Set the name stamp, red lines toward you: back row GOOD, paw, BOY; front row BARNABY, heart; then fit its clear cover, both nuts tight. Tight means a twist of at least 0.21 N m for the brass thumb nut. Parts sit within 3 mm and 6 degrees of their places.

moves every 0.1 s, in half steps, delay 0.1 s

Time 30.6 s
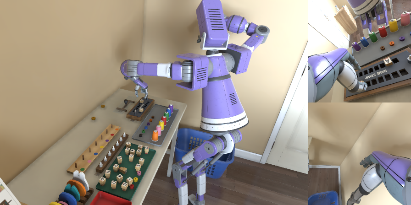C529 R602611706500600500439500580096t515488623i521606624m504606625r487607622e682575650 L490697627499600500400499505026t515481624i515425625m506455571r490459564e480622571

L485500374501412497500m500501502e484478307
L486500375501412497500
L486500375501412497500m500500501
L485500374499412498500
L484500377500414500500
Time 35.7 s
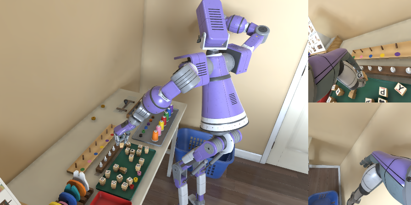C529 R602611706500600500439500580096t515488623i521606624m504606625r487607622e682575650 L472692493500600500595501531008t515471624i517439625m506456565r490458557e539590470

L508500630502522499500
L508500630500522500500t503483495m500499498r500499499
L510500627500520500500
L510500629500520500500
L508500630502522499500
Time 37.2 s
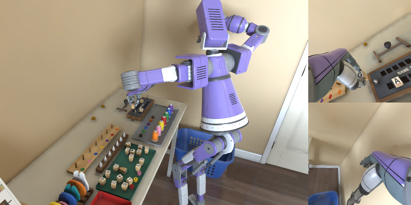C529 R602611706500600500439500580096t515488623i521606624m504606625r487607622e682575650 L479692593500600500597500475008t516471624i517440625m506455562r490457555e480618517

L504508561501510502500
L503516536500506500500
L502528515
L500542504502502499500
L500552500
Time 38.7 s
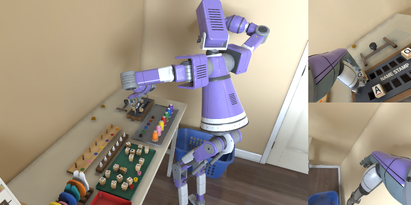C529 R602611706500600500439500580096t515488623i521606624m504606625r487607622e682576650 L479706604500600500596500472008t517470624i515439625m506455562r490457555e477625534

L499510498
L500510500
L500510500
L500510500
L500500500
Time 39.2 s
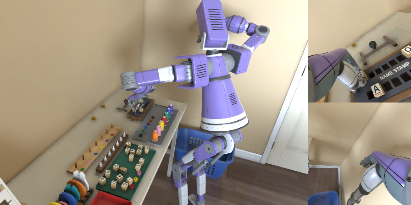C529 R602611706500600500439500580096t515488623i521606624m504606625r487607622e682576650 L479708604500600500596500472008t516470624i515439625m506455562r490457555e477626534

hold
hold
hold
hold
Lt501484495i503516494
L500498500
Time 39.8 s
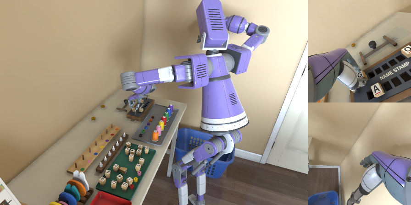C529 R602611706500600500439500580096t515488623i521606624m504606625r487607622e682576650 L479708604500600500596500472008t516470624i515439626m506455562r490457555e477626534

L500492500
L499486498
L500488500
L500492500
hold
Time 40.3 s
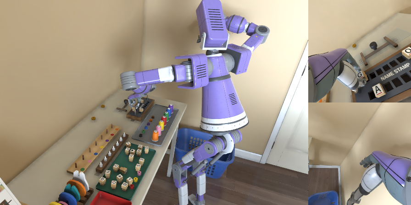C529 R602611706500600500439500580096t515488623i521606624m504606625r487607622e682576650 L479706604500600500596500472008t516470624i516439625m506455562r490457555e477625533

hold
L500498500
hold
hold
L500502500500504500500
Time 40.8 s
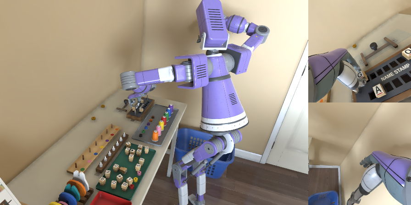C529 R602611706500600500439500580096t515488623i521606624m504606625r487607622e682576650 L479705604500600500596500472008t516470624i516439625m506455562r490457555e477625533

L501504502500510500500
L501506502
L500508500
L500510500
L500512500
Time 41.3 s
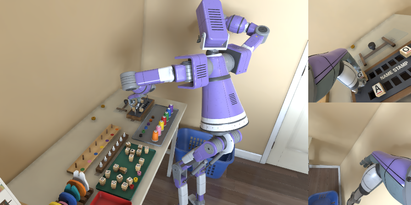C529 R602611706500600500439500580096t515488623i521606624m504606625r487607622e682576650 L479706604500600500595500467008t516470624i516439625m506455562r490457555e477625533

L500512500
L500510500
L500510500
L500510500
L500510500
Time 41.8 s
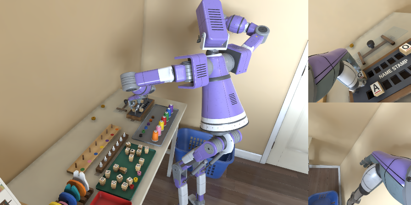C529 R602611706500600500439500580096t515488623i521606624m504606625r487607622e682576650 L479709604500600500595500467008t516470624i516439625m506455562r490457555e477627533

L500510500
hold
hold
hold
L500502500t500492498i501508498
Lt500501500i500501500
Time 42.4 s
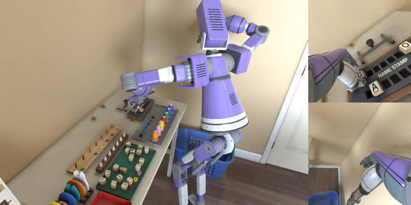C529 R602611706500600500439500580096t515488623i521606624m504606625r487607622e682576650 L479711604500600500595500468008t516470624i516439625m506455562r490457555e477628534

Li500499500
L500500500t500501500i500498500
Lt500501500i500498500
L500496500t500502500i500497500
L500486500t500507500i500491500m500501504r500502504
L500470496t499506500i499492500m500501506r500503506
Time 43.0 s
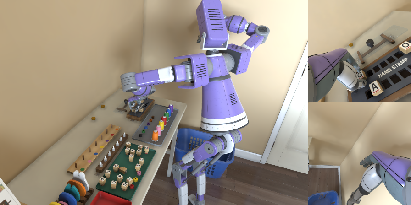C529 R602611706500600500439500580096t515488623i521606624m504606625r487607622e682576650 L479711604500600500595500468012t516473624i516436626m506455562r490457555e477628534

L501442478500506500500t499503500i499495500m500500507r500502508
L500422453500516500500m500500506
L501444416500528500500m500500505r500500504
L503478384500538500500m500501504
L505498369500544500500m500500502r500500502
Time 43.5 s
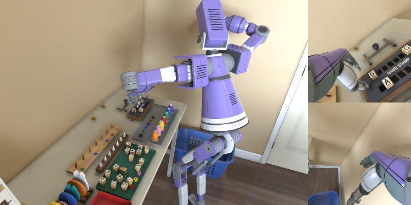C529 R602611706500600500439500580096t515488623i521606624m504606625r487607622e682576650 L479697595499600500591500458021t515478624i515428626m506456571r490459564e480620518

L505500369502546499500m500500502e602442351
L506502366499546498500e614434367
L503500365500544500500
L503500365500544500500
L504500367502546499500
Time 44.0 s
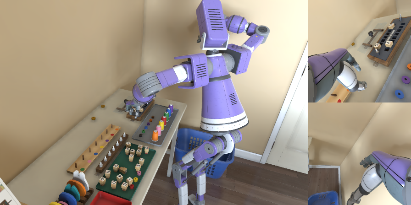C529 R602611706500600500439500580096t515488623i521606624m504606625r487607622e682576650 L481697561499600500567500426020t515478624i515428626m507456574r490459566e505604483

L504500370501544497500
L503500368498544501500
L506500370494546513500
L509500371491546528500
L511500367491544540500
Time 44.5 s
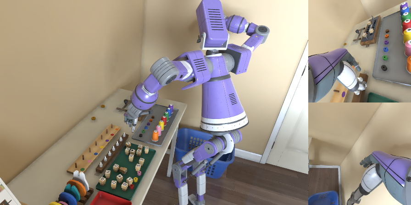C529 R602611706500600500439500580096t515488623i521606624m504606625r487607622e682576650 L482697526495600499532500405020t515478624i515428626m507456574r490459566e519586478

L512502369493544546500
L511504367497544549500
L511506367499544549500
L511506367504544549500
L511508367507544547500
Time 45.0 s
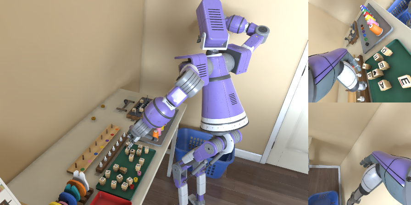C529 R602611706500600500439500580096t515488623i521606624m504606625r487607622e682576650 L484697491455589504492501400020t515478624i515428626m507456574r490459566e545596468

L509514383509538539500
L505522406508530528500
L499534436505522516500
L496540463501512506500
L495542484498506501500
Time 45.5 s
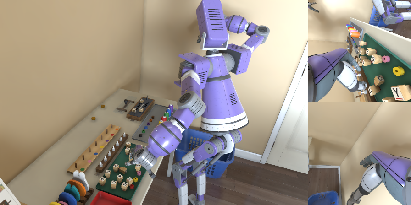C529 R602611706500600500439500580096t515488623i521606624m504606625r487607622e682576650 L486701465435571527462500408020t515478624i515428626m507456574r490459566e547620467

L497540495
L497532499
L497522499
L497512499
hold
